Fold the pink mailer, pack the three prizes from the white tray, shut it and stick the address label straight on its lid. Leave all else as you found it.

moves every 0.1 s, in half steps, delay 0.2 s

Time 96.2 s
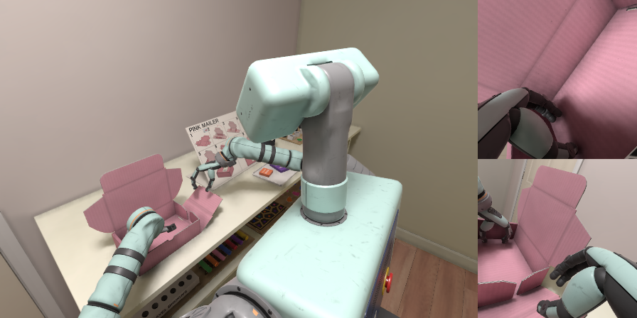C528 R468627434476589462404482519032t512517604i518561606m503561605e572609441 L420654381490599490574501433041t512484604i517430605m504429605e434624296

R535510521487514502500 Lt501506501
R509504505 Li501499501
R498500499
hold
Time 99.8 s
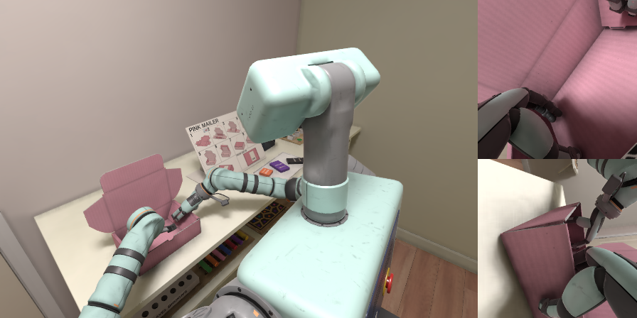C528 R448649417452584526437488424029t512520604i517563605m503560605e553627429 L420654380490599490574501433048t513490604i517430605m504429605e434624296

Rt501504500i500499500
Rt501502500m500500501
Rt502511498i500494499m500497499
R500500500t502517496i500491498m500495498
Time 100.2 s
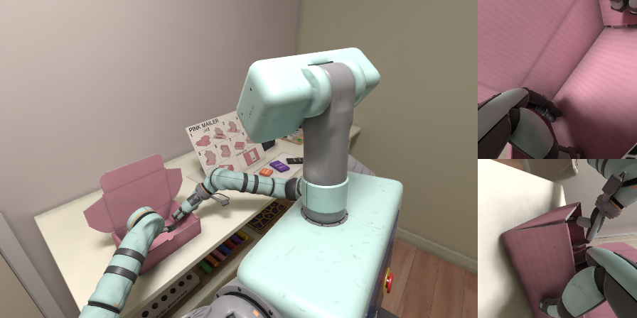C528 R448649417453584526437488424026t512521604i517561605m503558605e553627429 L420654380490599490574501433048t512490604i517430605m504429605e434624296

Rt502518495i500489498m500494498
R500500500t502518495i500490498m500494499
R501498498t503518494i500491498m500495499
R501498498t503519494i499490498m500494499
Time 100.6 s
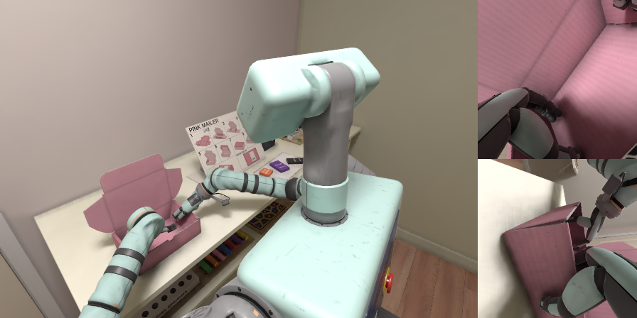C528 R449649418453584526436488424020t512524604i518557604m503555604e553627429 L420654380490599490574501433048t512490604i517430605m504429605e434624296

R500500500t503520493i499489497m501493498
R502500501t503521492i499488496m501492497
R504500501t503522492i500486496
Rt504523492i500486496m500491497
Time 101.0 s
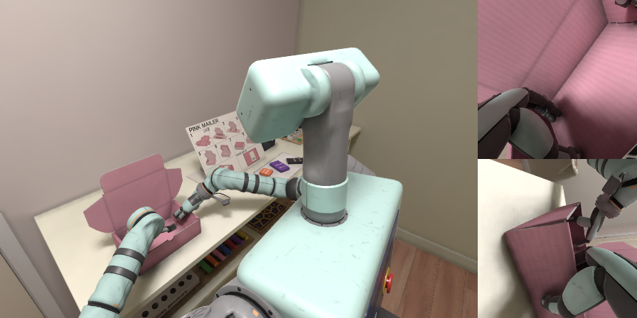C528 R449649418453584526437488424018t512525604i517557605m503555605e554627429 L420654380490599491574501433048t512490604i517430605m504429605e434624296

R504500501
R503500503t504524490i499484494
R503500503i499483494m500489496
Rt504525489i500482493
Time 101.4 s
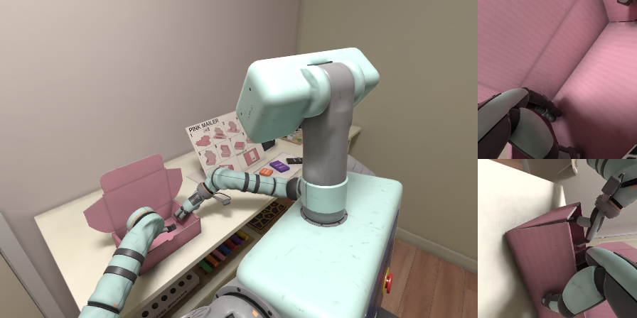C528 R450649418452584526437488424016t512527604i518557605m503555605e555627429 L420654380490599491574501433048t513491604i518430605m504429605e434624296

hold
Rt505526488i500481493m501488495
hold
Rt505528486i499480492m501487494
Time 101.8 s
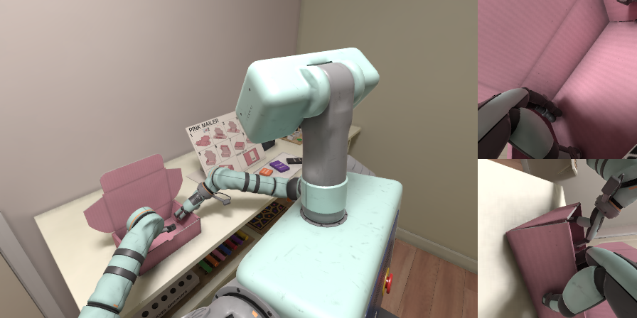C528 R450649418452584526437488424016t512528604i518557605m503555605e555627429 L420653380490599491574501433048t513491604i518430605m504429605e434624296

R503500503
Rt505529485i500478491m501486494
hold
Rt505530484i500477491
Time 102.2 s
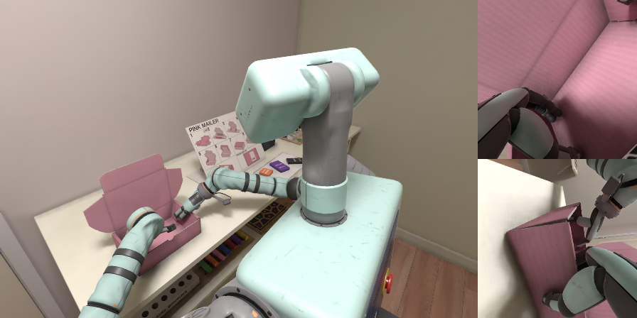C528 R450649418452584526437488424015t512528603i517557605m503555605e555627429 L420653380490599491574501433048t513491604i518430605m504429605e434624296

hold
Rt505532483i498476490m501485494
hold
hold
hold
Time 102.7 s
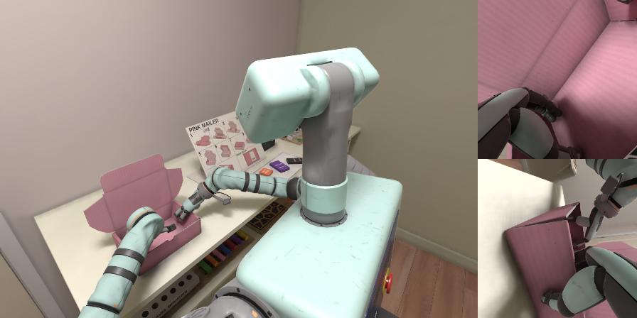C528 R450649419452584526436487424015t514528604i525556605m504554605e555627429 L420653380490599491574501433048t513491604i518430605m504429605e434624296

hold
Rt505532482i492484493m500490496
hold
R501504498i493483492m500489496
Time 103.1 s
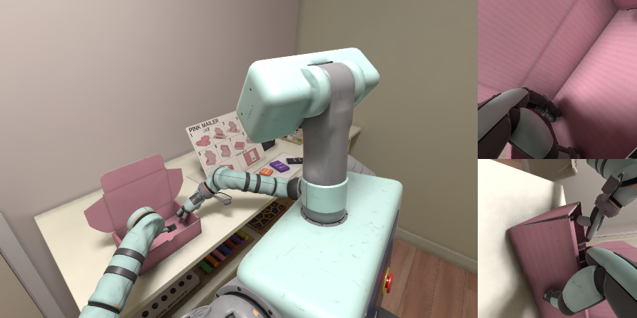C528 R450649419453584526436488424003t513532603i524547602m504548603e555627429 L420654380490599491574501433048t512491604i517430605m504429605e434625296

R499512498
R498518499
R496524499t508530482m502488494
R496526501
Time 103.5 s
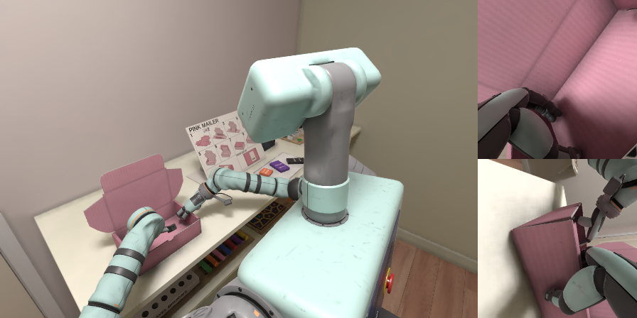C528 R451650419452584526437488424003t511533603i519548603m502549604e556627429 L420654380490599491574501433048t512490604i518430605m504429605e434624296

R496524501t508530482m501489495
hold
hold
hold
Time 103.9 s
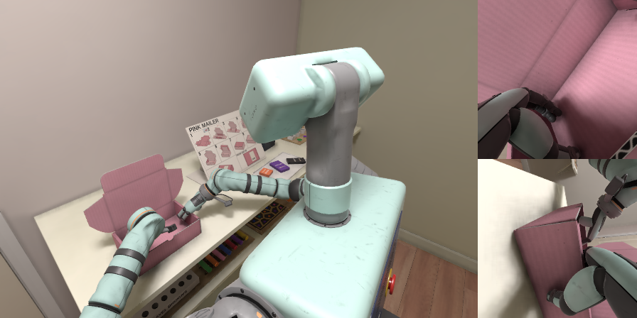C528 R451650419452583526436487424003t509534602i518549603m504549604e556628428 L420654380490599490574501433047t512489604i518429605m504429605e434624296

Rt505516493i499491496m500494497
R495524503t501500500i500499500m501500500
R495526503t500499500i500501500m500501500
R497520503t501499500i500501500m500501500
R498520506t501499500i500502500m500502500
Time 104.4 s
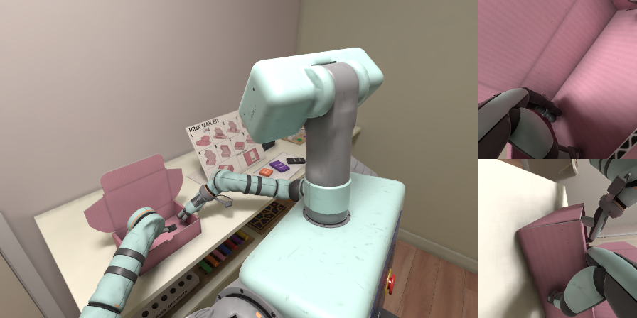C528 R451652419452584526437487424005t507532602i518550604m504550605e556628428 L420654380490599491574501433048t512489604i518429605m504429605e434624296

R498520506t501498500i500503500m500503500
R498520506t503489501i500510501m500508500
R498522506t504487501i500511501m500509500
Rt503490501i500507501
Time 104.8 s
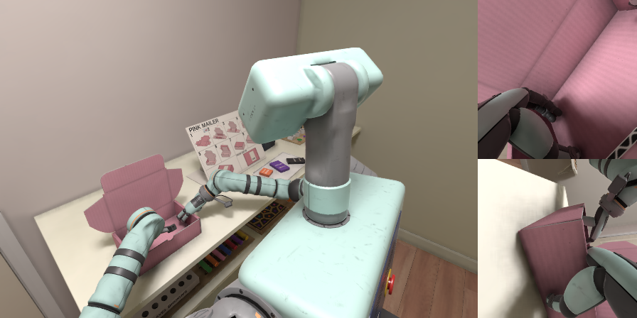C528 R451652419453585525436487424011t508529602i518553604m504553605e556628428 L420653380490599491574501433048t513490604i518429605m504429605e434624296

Rt502495501i500502501
hold
Rm500500501
R498516506t501497501i500503500m500503501 L498508499t500503500m500499500
R499490504t501492500i500508500m500508500 L501482502t500505500i500498500m500498500
